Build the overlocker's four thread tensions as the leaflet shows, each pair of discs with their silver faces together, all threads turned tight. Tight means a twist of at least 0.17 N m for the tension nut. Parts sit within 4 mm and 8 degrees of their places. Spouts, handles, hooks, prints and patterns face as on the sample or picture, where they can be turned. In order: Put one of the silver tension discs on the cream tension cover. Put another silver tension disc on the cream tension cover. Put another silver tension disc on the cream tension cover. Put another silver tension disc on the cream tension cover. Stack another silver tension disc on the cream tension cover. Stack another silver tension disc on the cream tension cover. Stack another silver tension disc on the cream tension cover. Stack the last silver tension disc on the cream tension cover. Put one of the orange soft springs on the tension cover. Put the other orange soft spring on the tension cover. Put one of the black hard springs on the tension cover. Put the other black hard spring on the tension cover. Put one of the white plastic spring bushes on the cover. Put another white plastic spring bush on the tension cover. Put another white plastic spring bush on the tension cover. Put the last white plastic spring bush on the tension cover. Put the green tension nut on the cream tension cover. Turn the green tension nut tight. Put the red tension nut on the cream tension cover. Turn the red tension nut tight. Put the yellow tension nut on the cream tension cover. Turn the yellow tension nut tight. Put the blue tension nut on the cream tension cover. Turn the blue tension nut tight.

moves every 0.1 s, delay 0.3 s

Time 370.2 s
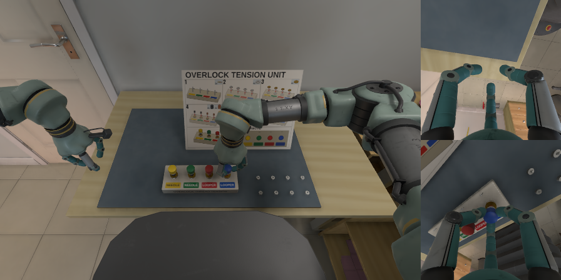C552 R516640329500600500531500405020t500482646i516509645m485509646e584566319 L411629328500600500563500423038t500527646i523487647m476486647e368545277 E499552

R500499499501565500500
R500499499501557500500
R500498499501547500500t500518490i477489486m522485485
R500498499500529500500t500506497i492496496m508495496
Rt500499500i501500500m500501500
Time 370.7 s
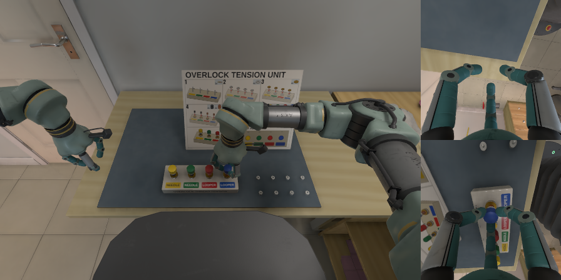C552 R516640329500600500428500430020t500482646i516509645m485509646e585578315 L411629329500600500563500423038t500527646i523487647m476486647e368545277 E499552

R501498499t500498500i502501500m499501500
R501498499t500498500i502502500m498502500
Rt500497500i503502500m497502500
hold
Ri501501500m497502500
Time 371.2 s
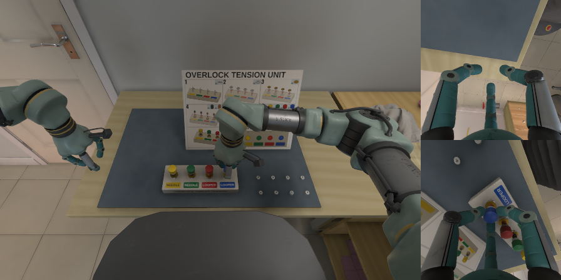C552 R516640329500600500409500458025t500479646i518510646m483510647e585580315 L411629329500600500563500423038t500527646i523487647m476486647e369545277 E499552

Rt500498500i501501500
Ri501501501m498501500
hold
Rt500499500
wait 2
R501499499500487500500
R501499499500472500500
R501499499500454500500
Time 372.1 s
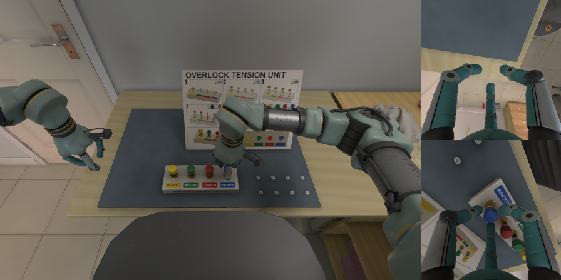C552 R516640329500600500409500458034t500475646i522512647m478513647e585580315 L411629329500600500563500423038t500527646i523487647m476486647e369545277 E499552

R501499499500443500500
R501498499500436501500e498481506
R501498499500434501500
R501499499500433500500
R501499499500433500500
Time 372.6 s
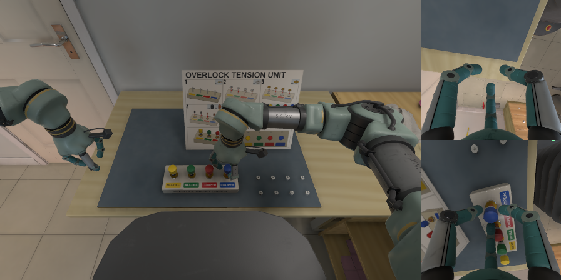C552 R516640330501600500446500416034t500475646i522512647m478513647e585573317 L411629329500600500563500423038t500527646i523487647m476486647e369545277 E499552

R500498499500434500500
R501498499500434501500
R501498499500434501500
R502499499500433500500
R501499499500433500500
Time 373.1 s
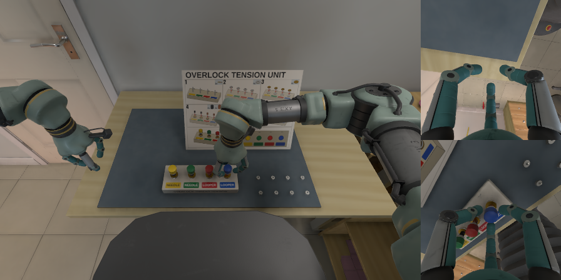C552 R516640329500600500534500406034t500475646i522512647m478513647e584566319 L411629329500600500563500423038t500527646i523487647m476486647e369545277 E499552

R501499499500433500500
R500498499500434501500
R501498499500434501500
R501498499500434500500
R501499499500433500500
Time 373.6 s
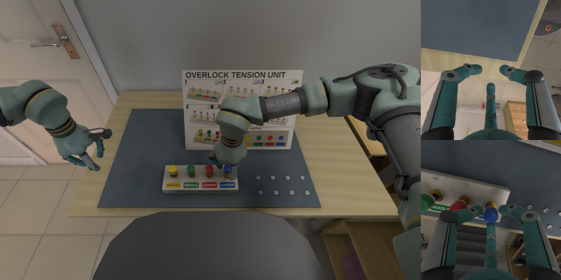C552 R516640329500600500598500480034t500475646i522512647m478513647e582557321 L411629329500600500563500423038t500527646i523487647m476486647e369545277 E499552

R501499499500433500500
R501499499500434500500
R501498499500434500500
R501499498500433500500
R501498499500433500500
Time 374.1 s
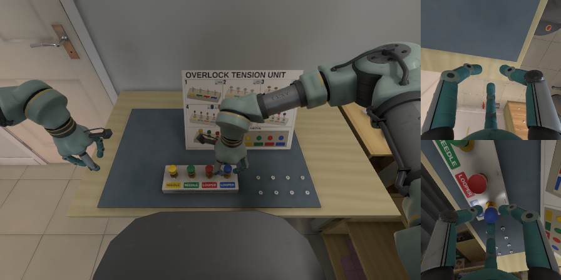C552 R516640329500600500561500579034t500475646i522512647m478513647e578547322 L411629329500600500563500423038t500527646i523487647m476486647e369545277 E499552

R501499499500435500500t500503500i496498500m503498500
R501498499500443500500t500504500i495497500m504497500
R501499499500454500500t500504500
R501499499500471500500t500504500i495497500m504498500
R501500499500486500500t500504500i495497500m505498500
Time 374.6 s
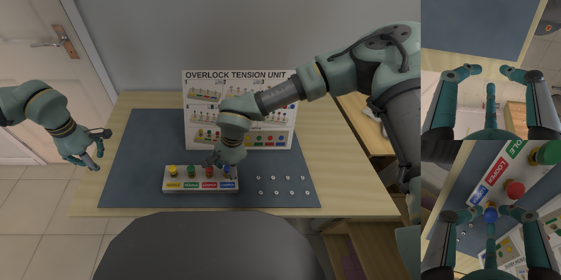C552 R516640329500600500466500594031t500476646i520512647m479512647e574541322 L411629329500600500563500423038t500527646i523487647m476486647e369545277 E499552

Rt500499500i498499499m501500499
R501500499500502500500t500509496i487492493m513493493
R501500499500514500500t500518491i477486484m524487485
R501500499500528500500t500525486i470482477m530483478
R501499499500545500500t500523487i470484478
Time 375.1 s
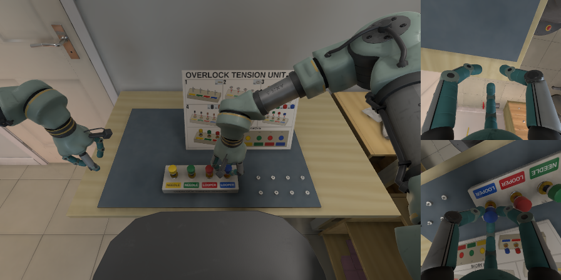C552 R516640330500600500436500577024t500479647i516510648m482510647e573539323 L411629329500600500563500423038t500527646i523487647m476486647e369545277 E499552

R501498499500557500500m528483479
R501498499500564500500
R501498498501566500500
R501498498501567500500
R501498498500567500500
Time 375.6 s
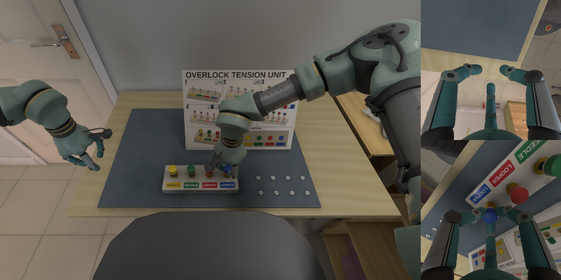C552 R516640329500600499488501599020t500482645i515508646m484509646e575544322 L411629329500600500563500423038t500527646i523487647m476486647e369545277 E499552

R501498498500567500500
R501498498500566500500
R501498498500566500500
R501498498500567500500
R501498498500567500500
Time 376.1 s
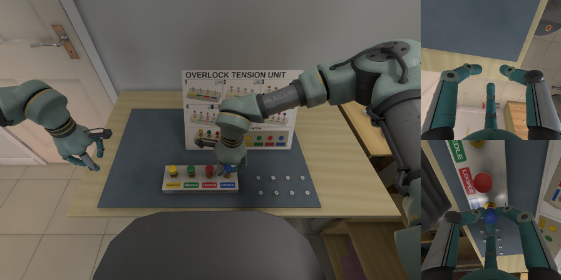C552 R516640329500600500571500570019t500482645i515508646m484509646e578549322 L411629328500600500563500423038t500527646i523487647m476486647e369545277 E499552

R501498498500567500500i470486479
R500498498500566500500
R500498498500566500500
R500498498501566500500e506525495
R500498498501567500500
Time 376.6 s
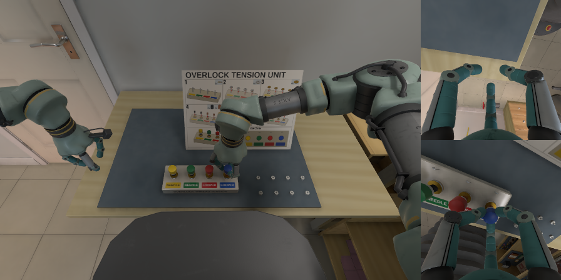C552 R516640329500600500594500466020t500482645i515508646m484509646e582559320 L411629328500600500563500423038t500527646i523487647m476486647e369545277 E499552

R500498498500567500500
R500498498500567500500
R500498498500566500500
R500498499501566500500
R500498499501566500500
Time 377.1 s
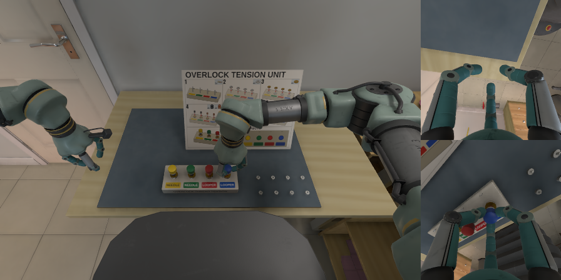C552 R516640329500600500530500405020t500482645i515508646m484509646e584567318 L411629328500600500563500423038t500527646i523487647m476486647e368545277 E499552

R500498499501565500500
R500498499500558501500
R500498499500547501500t500517492i476489486m522486486
R500498499500529500500t500506497i491496496m508495496
Rt500499500i501500500m499500500
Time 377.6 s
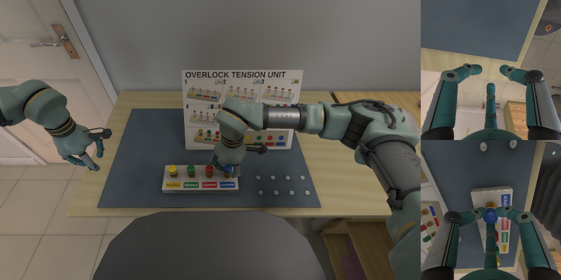C552 R516640329501600500428500430019t500482645i515508646m484509646e585578315 L411629329500600500563500423038t500527646i523487647m476486647e368545277 E499552

R500498500t500498500i502501500m499501500
Rt500498500i502502500m498502500
Rt500498500i502502500m498502500
Rt500498499
hold
